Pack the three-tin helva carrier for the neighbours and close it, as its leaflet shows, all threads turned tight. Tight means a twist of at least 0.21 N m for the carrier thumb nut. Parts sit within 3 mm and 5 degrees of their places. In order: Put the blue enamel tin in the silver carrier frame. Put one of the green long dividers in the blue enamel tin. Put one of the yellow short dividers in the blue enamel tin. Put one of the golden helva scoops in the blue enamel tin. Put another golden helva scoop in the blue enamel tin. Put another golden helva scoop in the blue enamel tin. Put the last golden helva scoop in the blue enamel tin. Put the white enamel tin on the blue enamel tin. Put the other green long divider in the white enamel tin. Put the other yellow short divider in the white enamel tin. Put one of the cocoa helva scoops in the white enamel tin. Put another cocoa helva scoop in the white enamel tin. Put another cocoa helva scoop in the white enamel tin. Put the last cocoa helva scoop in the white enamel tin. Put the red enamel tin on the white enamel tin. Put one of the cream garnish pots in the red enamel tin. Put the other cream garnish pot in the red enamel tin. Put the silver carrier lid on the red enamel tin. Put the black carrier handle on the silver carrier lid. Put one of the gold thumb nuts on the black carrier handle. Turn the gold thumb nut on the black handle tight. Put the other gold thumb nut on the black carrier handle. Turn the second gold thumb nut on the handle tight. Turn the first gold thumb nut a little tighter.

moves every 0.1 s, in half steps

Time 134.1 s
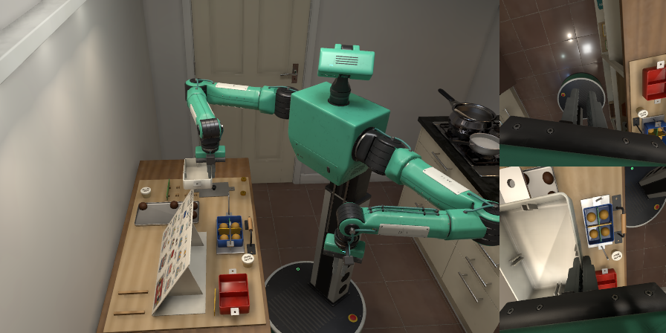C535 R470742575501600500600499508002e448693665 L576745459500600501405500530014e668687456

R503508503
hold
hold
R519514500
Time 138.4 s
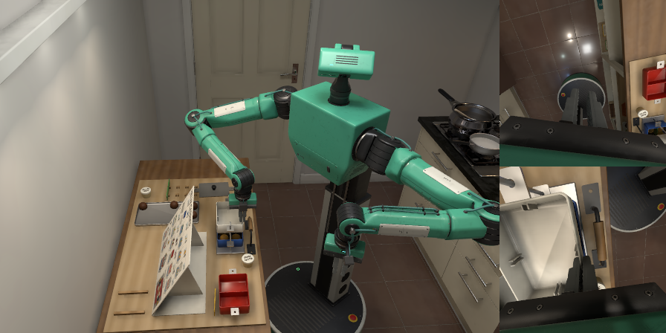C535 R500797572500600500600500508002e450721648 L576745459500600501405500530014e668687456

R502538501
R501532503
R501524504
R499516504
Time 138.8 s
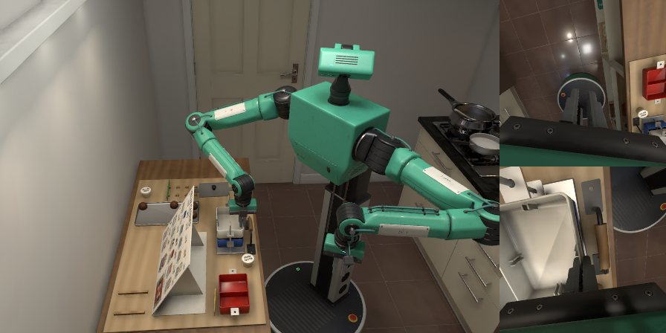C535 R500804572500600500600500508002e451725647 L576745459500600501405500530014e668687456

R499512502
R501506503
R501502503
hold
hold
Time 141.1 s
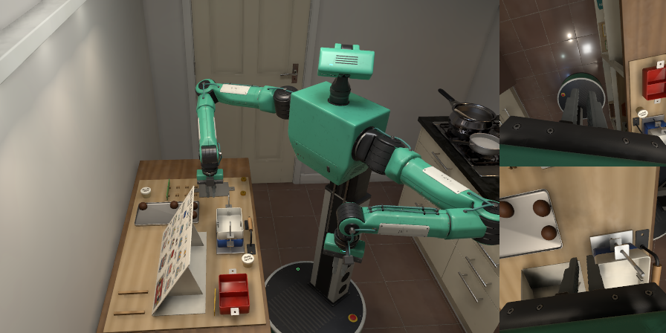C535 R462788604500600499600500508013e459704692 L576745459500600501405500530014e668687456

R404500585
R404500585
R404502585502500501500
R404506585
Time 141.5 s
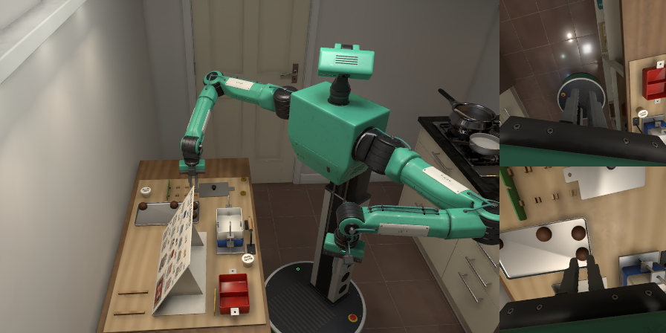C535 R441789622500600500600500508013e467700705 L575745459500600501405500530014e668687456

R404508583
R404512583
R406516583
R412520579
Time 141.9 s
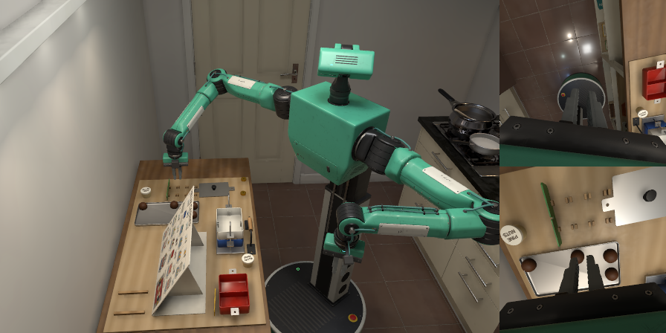C535 R420791639500600500600500508013e470699709 L575745459500600501405500530014e668687456

R426524569e489502488
R441528554
R457528535
R476530522
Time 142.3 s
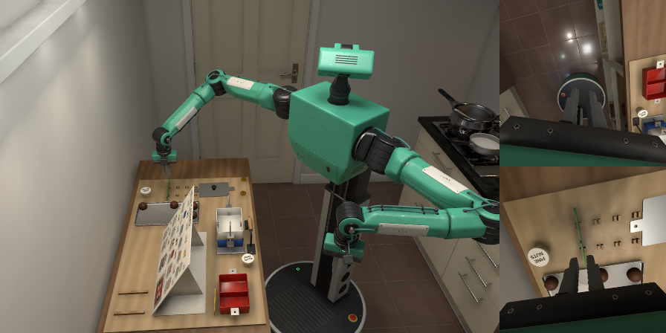C535 R407798651500600500600500508013e469700707 L575745459500600501405500530014e668687456

R493518510
hold
hold
hold
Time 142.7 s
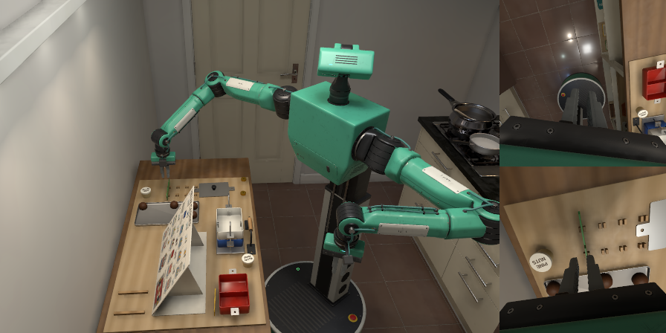C535 R405800652500600500600500508013e468701706 L575745459500600501405500530014e668687456

hold
R501498498
R503498497
hold
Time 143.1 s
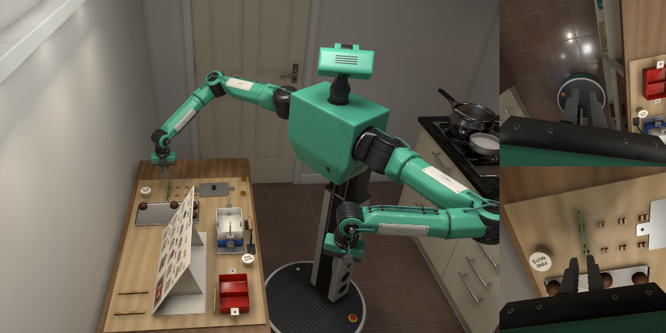C535 R405800652500600500600500508013e468701706 L575745459500600501405500530014e668687456

hold
hold
R504522501500500500504
R505550504
R507572504
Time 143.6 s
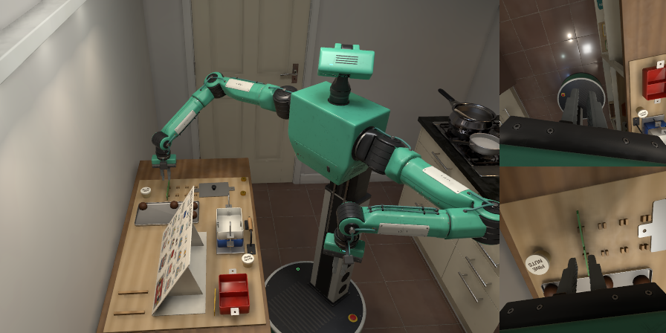C535 R406805652500600500600500508017e467703704 L576745459500600501405500530014e668687456

R505576504
R505566504500500500500
R503548503
R504522501
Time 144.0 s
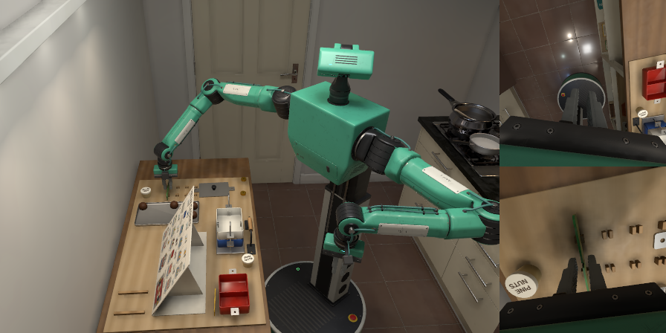C535 R406820653500600500600500508017e464708699 L575745459500600501405500530014e668687456

hold
R502498501
hold
R502498501500500500482
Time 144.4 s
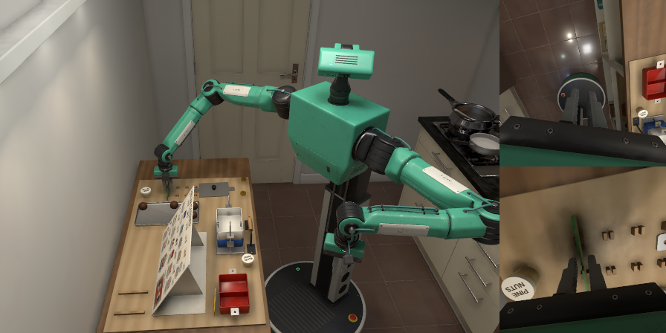C535 R407821652500600500600500508017e464709699 L575745459500600501405500530014e668687456

hold
hold
hold
hold
hold
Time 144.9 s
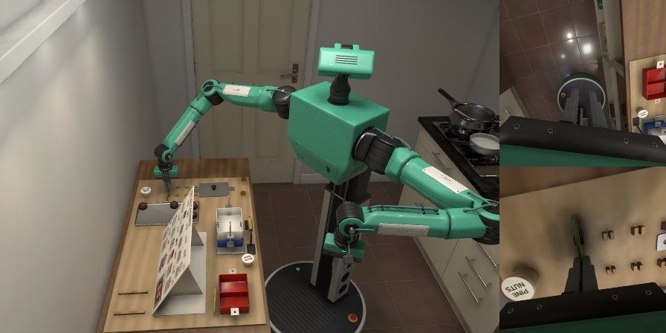C535 R407821652500600500600500508002e464708699 L575745459500600501405500530014e668687456

R502472501
R503444499
R514418488
R529402474
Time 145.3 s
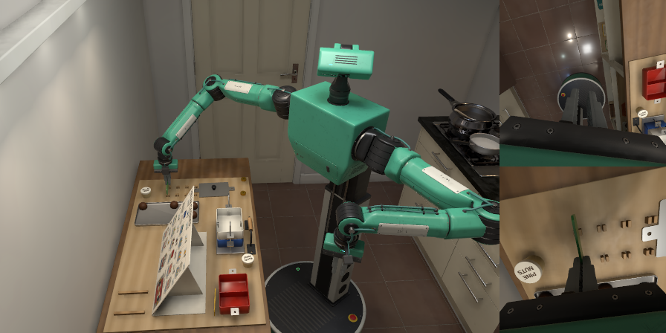C535 R408808651500600500600500508002e466704703 L575745459500600501405500530014e668687456

R548394456
R560396444
R567404435
R573410431e502480507
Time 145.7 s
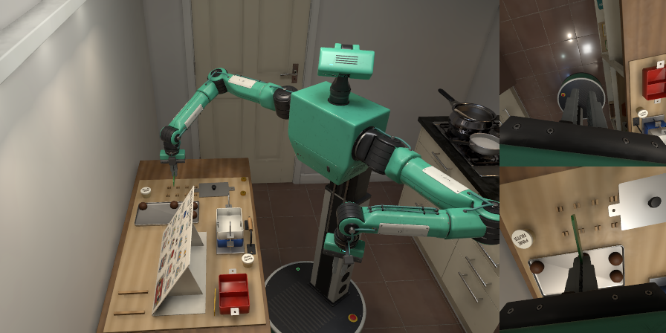C535 R421787639499600500600501508002e471699710 L575745459500600501405500530014e668687456

R579420424
R584432420
R591450414
R594466410
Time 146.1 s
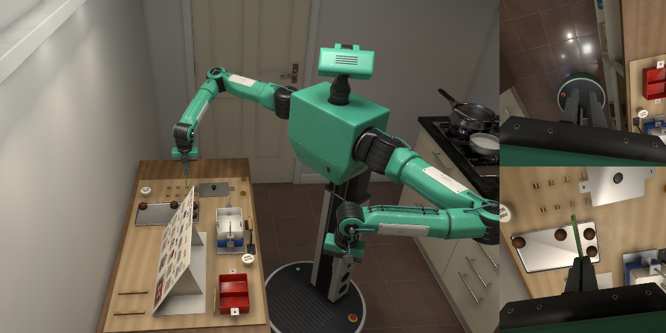C535 R439774621499600500600501508002e469697708 L575745459500600501405500530014e668687456

R597482407
R599494408e454508435
R599498408e450508421
R597498407e449514410
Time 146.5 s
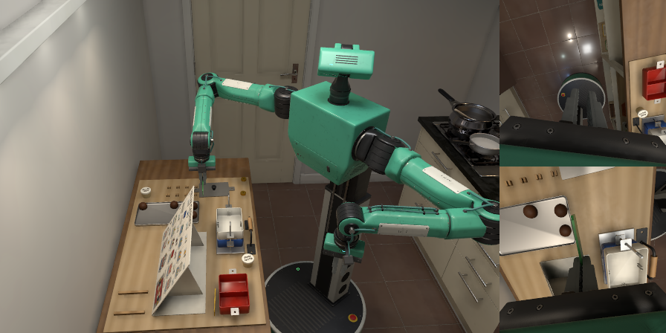C535 R459772601500600501600500508002e460698695 L575745459500600501405500530014e668687456

R599498408e450516402
R599500408e453518386
R596504411e459520380
R589514417
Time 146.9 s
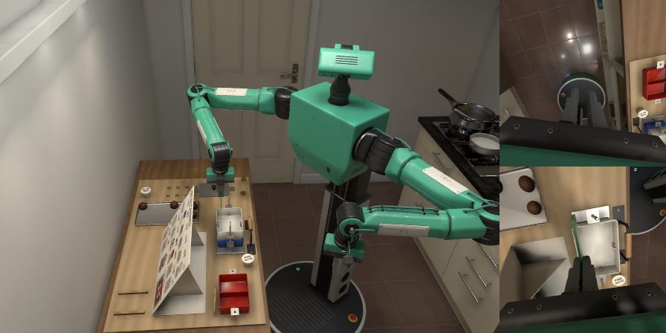C535 R480773582500600501600500508002e450702671 L575745459500600501405500530014e668687456

R564538443
R534560471
R511562491
R501550503
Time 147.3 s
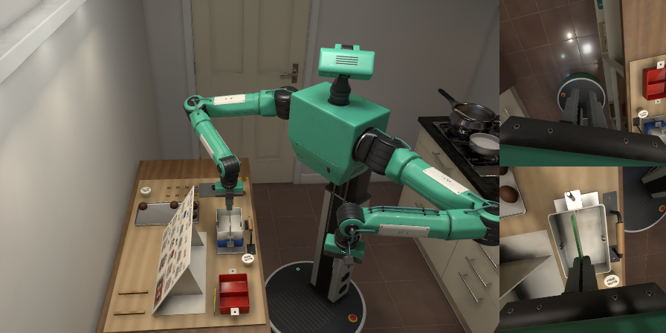C535 R487785575500600501600500508002e448710658 L576745459500600501405500530014e668687456

R501528504
hold
hold
hold
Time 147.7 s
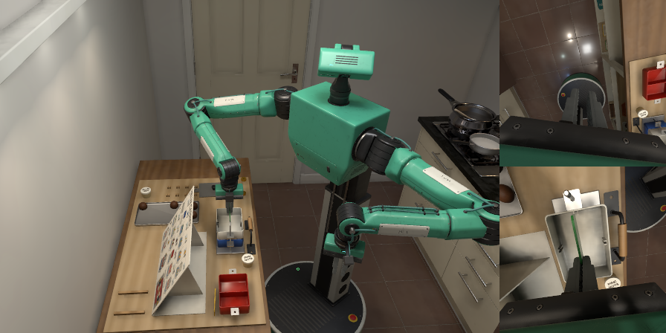C535 R487787575500600500600500508002e449712658 L576745459500600501405500530014e668687456

hold
hold
R498498506
hold
hold
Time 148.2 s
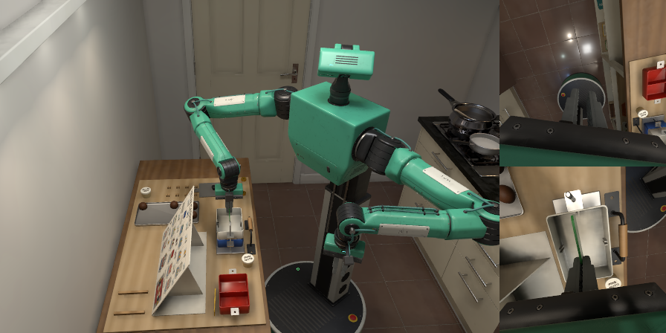C535 R486787576500600500600500508002e449712658 L576745459500600501405500530014e668687456

hold
R501518504
R501536504
R503540503498500499500e501512496
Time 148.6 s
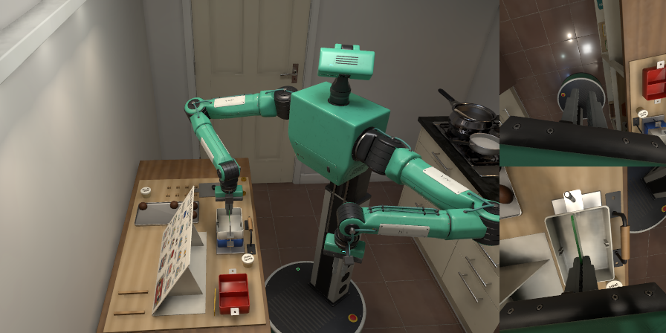C535 R486791576500600500600500508002e449714658 L576745459500600501405500530014e668687456

R503532503e502510494
R501526503
R501524503
R501522503
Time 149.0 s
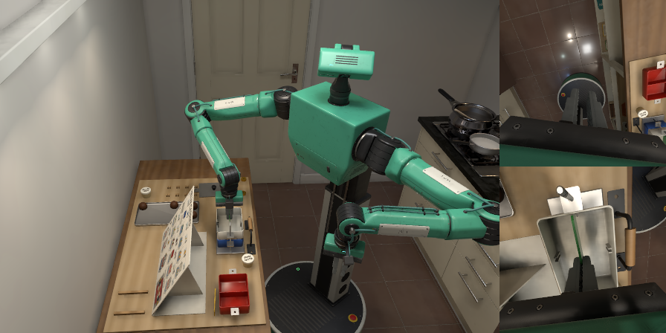C535 R486797576500600500600500508002e450716658 L576745459500600501405500530014e668687456

R501522503
R499524502
R499524502
R501522503
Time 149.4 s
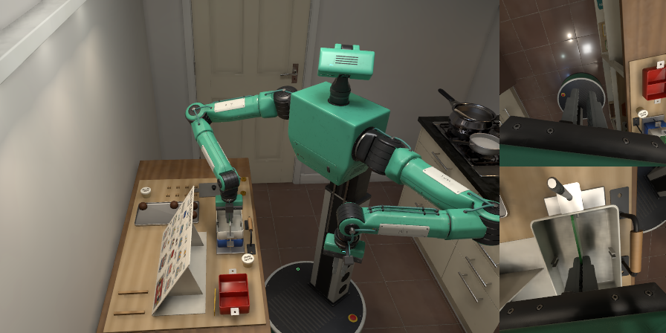C535 R486803576500600500600500508002e450719657 L576745459500600501405500530014e668687456

R501518503
R501510503
hold
hold
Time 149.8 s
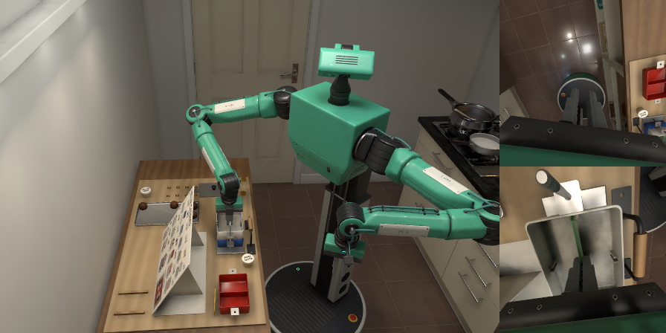C535 R486805576500600500600500508002e451720657 L576745459500600501405500530014e668687456

R501500503500500500512
hold
hold
hold
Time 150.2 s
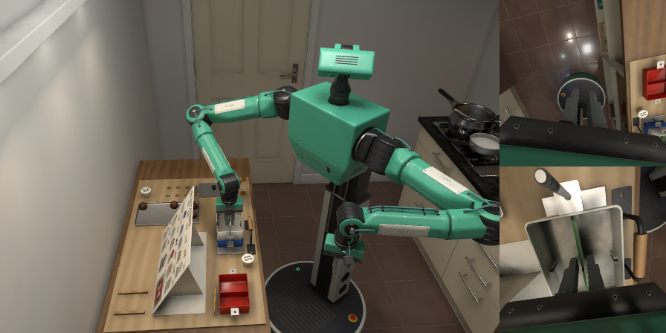C535 R486805576500600500600500508014e451720656 L576745459500600501405500530014e668687456

hold
hold
hold
hold
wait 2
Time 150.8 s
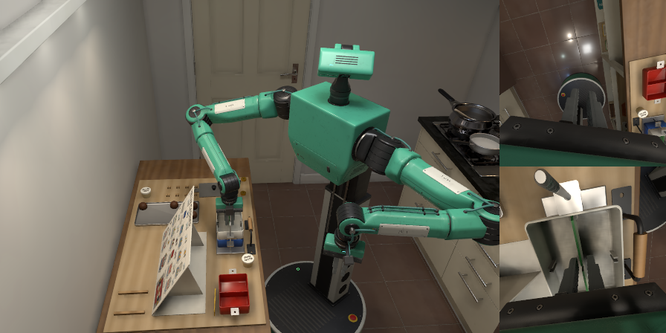C535 R486805576500600500600500508014e451720657 L576745459500600501405500530014e668687456

R501474503 L479510508500500500495
R499444504 L453522514
R482420511 L428536521500498500500
R464410526e495444547 L408548525500494500500
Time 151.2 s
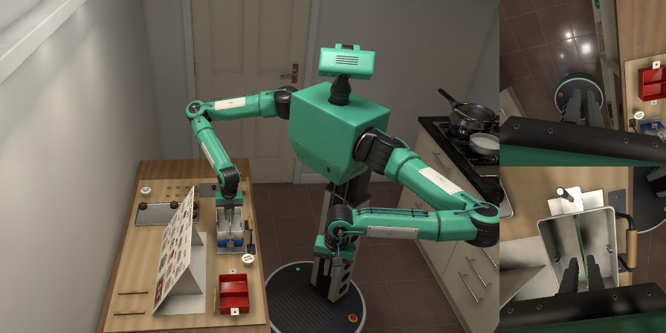C535 R485795577500600500600500508014e450715659 L567750461500600501404500530008e658685452

R434422550498496499500e506440580 L396554530500490500500
R408444569496494499500e520446603 L389556532499488502500
R397466580496492499500 L387558533499488502500
R392476581496490499500 L385558532499486502500
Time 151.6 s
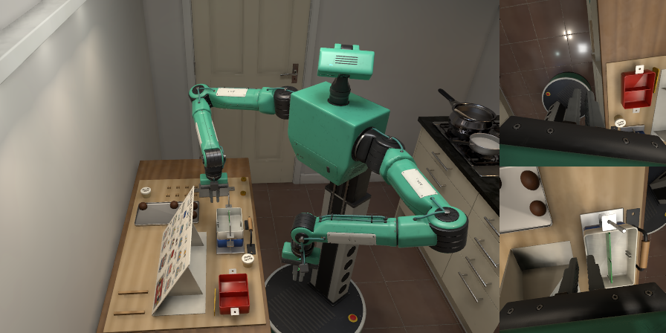C535 R468782589501600498599500512014e453704680 L544762466501600501402500522008e631685446

R390488580496490499500 L385560530499486502500e363518500
R388498580496490501500 L385560530499486502500e360522512
R393514579496490501500 L386558529497484501500
R395528578496488501500e523492539 L386558529499484502500
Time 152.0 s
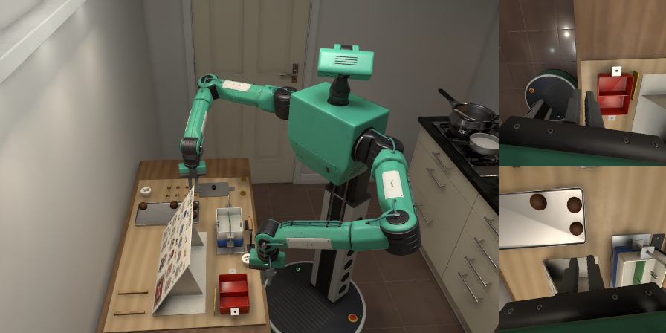C535 R444782606502600494598499519014e461701697 L519775472501600500401501511008e602690448

R401544573496490501500 L386558529499486502500
R410558566497492501500 L388560529499486502500
R427566556498494499500 L390560528499486502500
R444562543498494499500 L393558525499488502500e394548561
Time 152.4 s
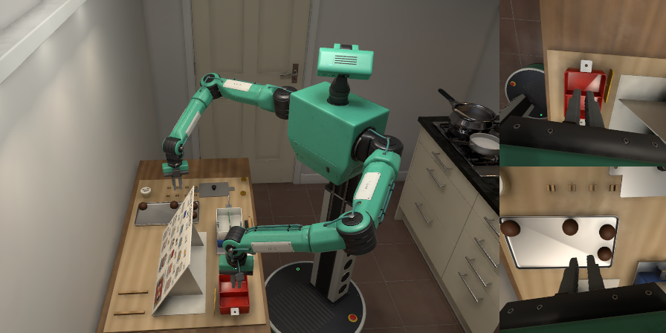C535 R424794620503600492597499525014e464701700 L495789478501600500400501501008e578700457

R464554528 L409556521499492502500
R482542515 L427552517499496504500
R496522505 L455548509
L476536503499498502500
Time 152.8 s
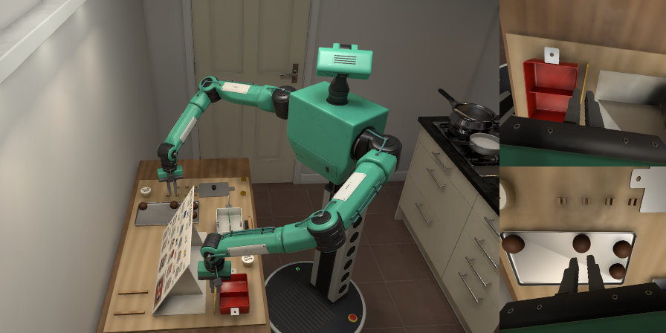C535 R418804625503600491596499527014e462704698 L478801482501600500400501497008e562709468

L492518499
hold
R502498501 L503498499
hold
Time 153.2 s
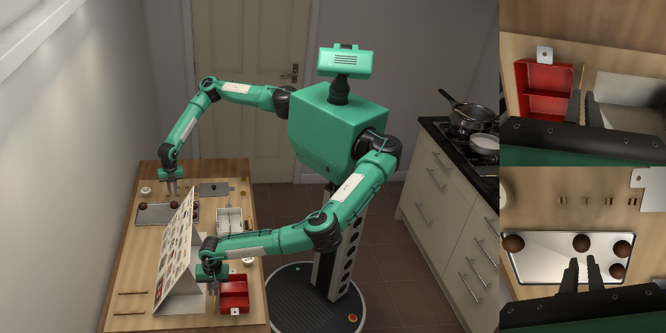C535 R418804624503600491596500527014e463704698 L477803482500600500400500496008e561711469

R503498499
L503498499
R505496497
R506496496
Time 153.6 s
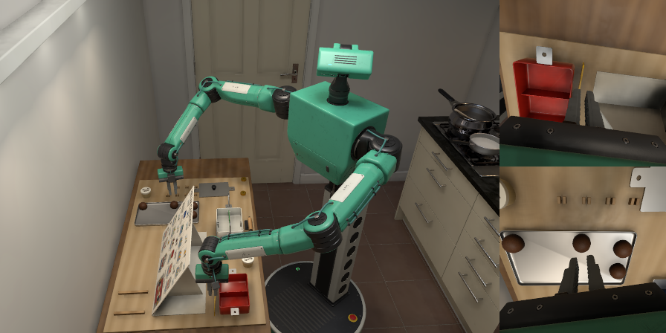C535 R418804624503600491596499527014e462704698 L477803482500600500400500496008e561711469

R506496496
hold
hold
L506516500
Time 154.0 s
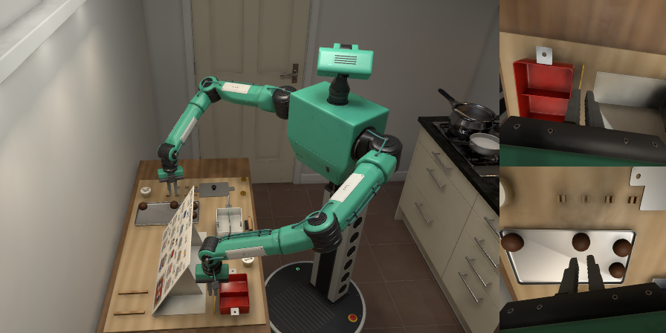C535 R419804624503600491596499527014e462704697 L477804482500600500400500496008e561711469

L508536501
L508542501500498500500
L506534500e489518513
L504518499
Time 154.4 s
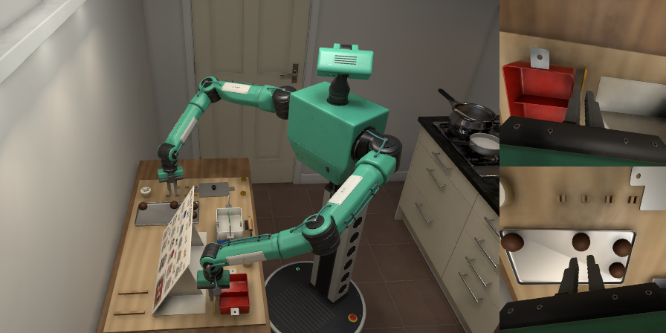C535 R419804624503600491596499527014e462704697 L478812482500600500400500496008e560715471

hold
L504498501
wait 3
L503498499
L503498497
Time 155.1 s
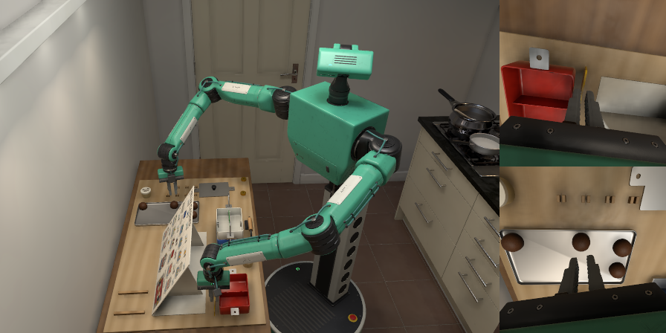C535 R419804624503600491596499527014e462704697 L478812482500600500400500496008e560715471

hold
hold
hold
L504508501
L503518503
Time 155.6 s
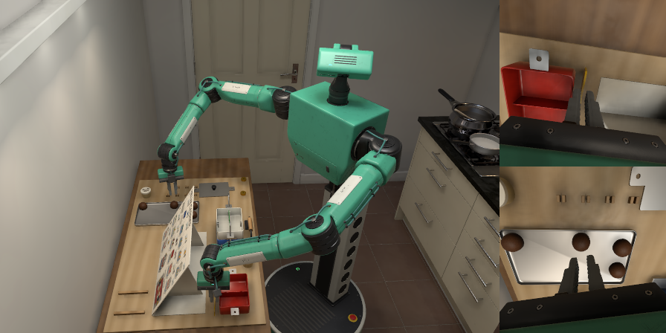C535 R419804624503600491596499527014e462704697 L478813482500600500400500496008e560716471

L503524503
L502522501
L503522499
L504522501
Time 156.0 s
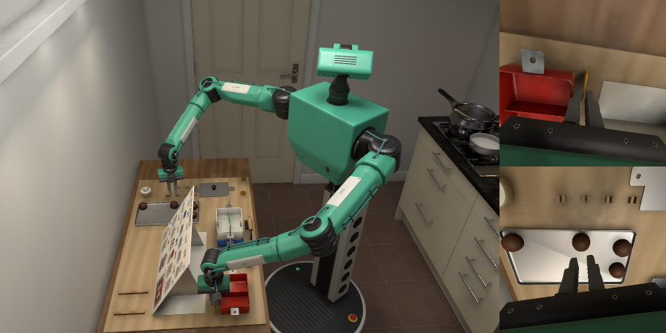C535 R419804624503600491596499527014e462704697 L478818482500600500400500496008e559720473

L504512499
L503502499
L503498499
hold
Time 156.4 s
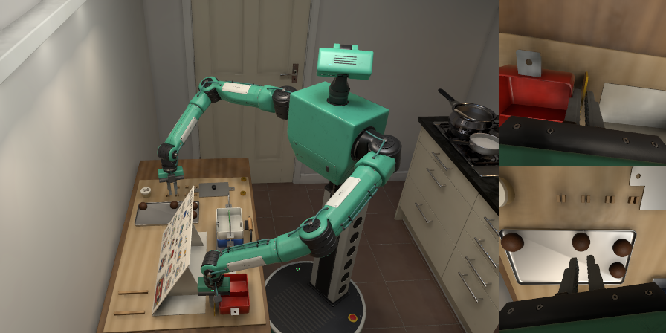C535 R419804624503600491596499527014e462704697 L478820482500600500400500496008e559721474

L504498501500500500492
hold
hold
hold
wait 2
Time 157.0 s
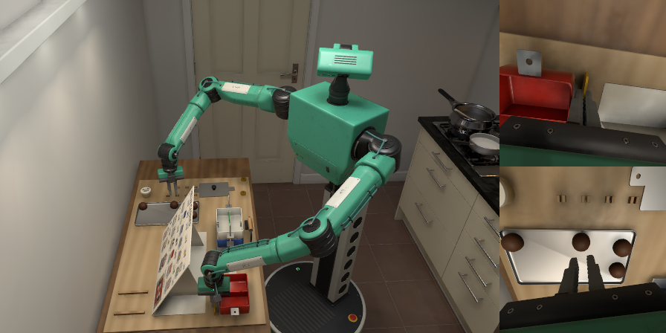C535 R419804624503600491596499527014e462704697 L478820482500600500400500496002e559721474

L503474499
L504446501
L508416509e507448477
L515402524500504500500e510436474
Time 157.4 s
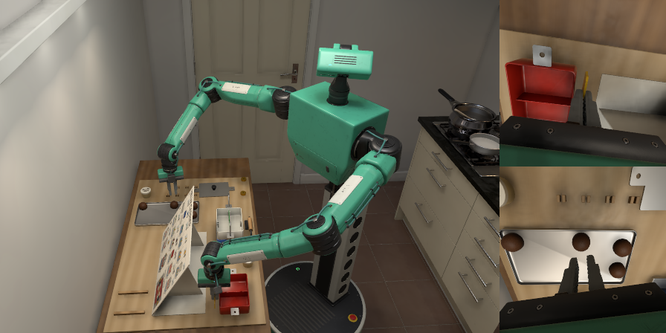C535 R419804624503600491596499527014e462704697 L478807483500600500400500496002e561715470

L526398548500518500500e512434475
L537404575500534500500e513440479
L543410589500546500500e509446486
L545416594501552498500e502450494
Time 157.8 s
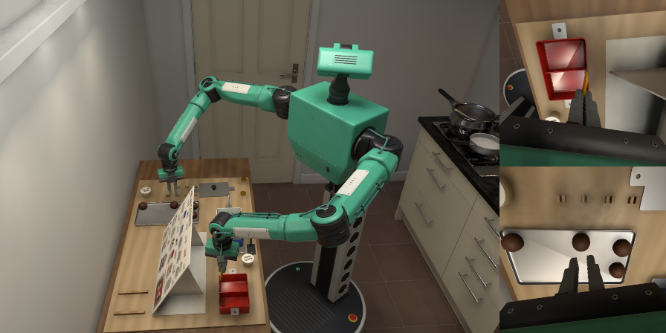C535 R419804624503600491596499527014e462704697 L485788499499600499402499522002e565700465

Re494498492 L547420597501560498500e496452501
Re496498494 L544422600501564498500e489456507
L537430606501568498500e475464519
L526442615501570498500e461472531
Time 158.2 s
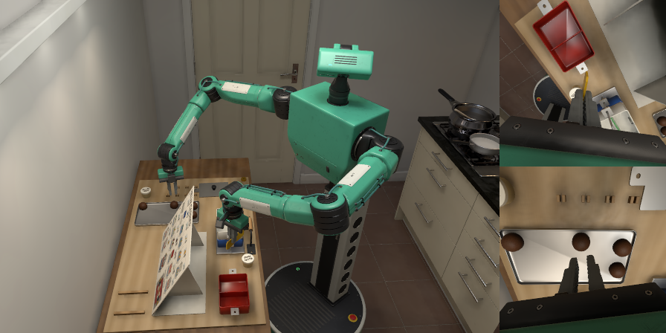C535 R419804624503600491596499527014e462703697 L493772521500600499423500564002e563690466

Re499508497 L512466626501570498500e444486545
L498484630500566500500e432496562
L484506629500562500500e422512578
L472522626502560501500e425528583
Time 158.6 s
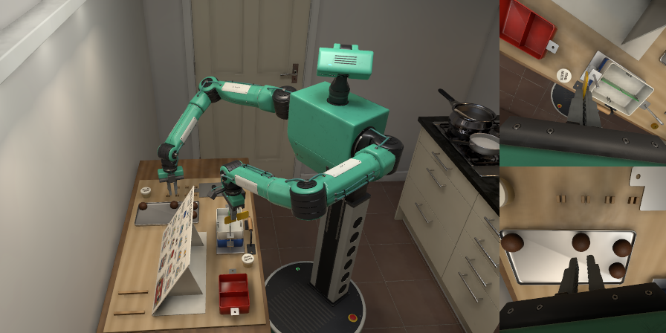C535 R419804624503600491596499527014e462704697 L491771548500600499462501592002e549689478

L468534620502554501500e427534590
L468538612502544501500
L474542595500530500500
L481546572499518502500
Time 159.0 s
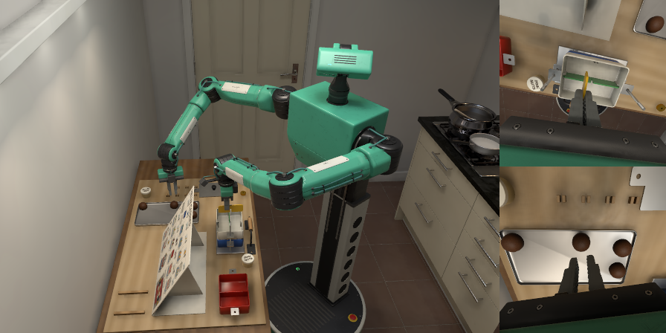C535 R419804624503600491596499527014e462704697 L484780570501600499490501599002e536696497

L491546541
L498540518
L501522503502500501500
L503506499
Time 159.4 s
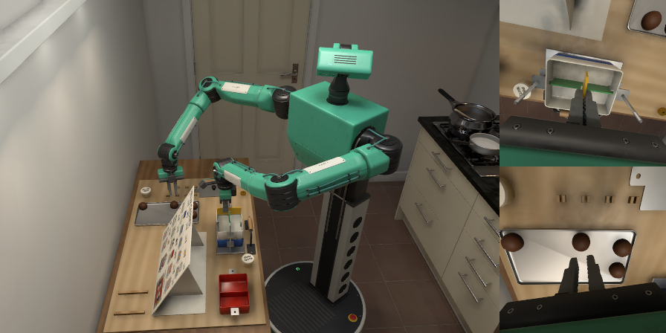C535 R419804624503600492596499527014e462704697 L482787574500600500492500600002e533702503

hold
hold
L504516501
L504534501498498499500e495518515
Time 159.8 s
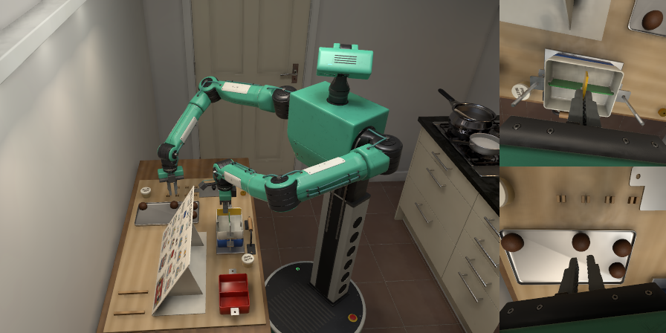C535 R419804624503600491596499527014e462704697 L483789574500600500492500600002e533703503

L504538499e495518515
L503530499
L503524499
L504522499
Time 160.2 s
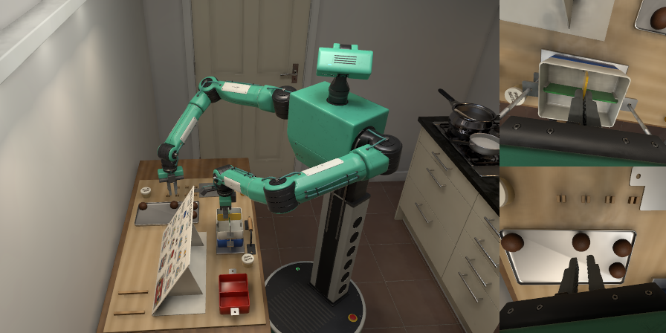C535 R419804624503600491596499527014e462704697 L482796574500600499491501600002e533707505

L504522499
L503522499
L502522501
L504522501
